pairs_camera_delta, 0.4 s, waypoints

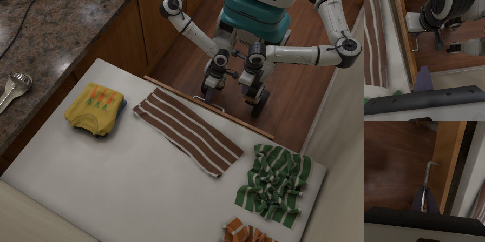R 124 -90 1600, -19 72 67, -44 55 -71, 12. L 270 -132 1409, 1 43 90, 49 -79 38, 0. Base. Camera 2121, 0 -44 -90

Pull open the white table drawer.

R: position x=+66 y=-108 z=+51 rotation rx=+0.3 ry=+0.3 rz=+0.1 grip=-12 | L: position x=+0 y=+0 z=+0 rotation rx=+0.1 ry=+0.0 rz=+0.0 | base forward=+0 left=+0 turn_left=+0.0
